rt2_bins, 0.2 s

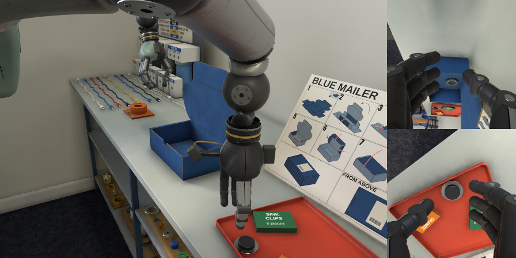R 446 -385 894, 0 -1 -100, 46 89 -1, 47, tips 0 -33 145, 23 31 147, 0 32 146, -23 31 147. L 539 253 981, 0 -34 -94, 100 0 0, 29, tips 0 24 145, 23 -23 146, 0 -23 147, -23 -23 146. Base. Camera 142 -783 1265, 43 82 -39, 89 -46 0

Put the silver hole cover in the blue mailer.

0 138 123 97 128 128 128 160 128 128 128 128 128 128 128 128 128 128 128 128 128 128 128 128 128 128 195 128 128 128 128 128 128 128 128 128 128 128 128 128 128 128
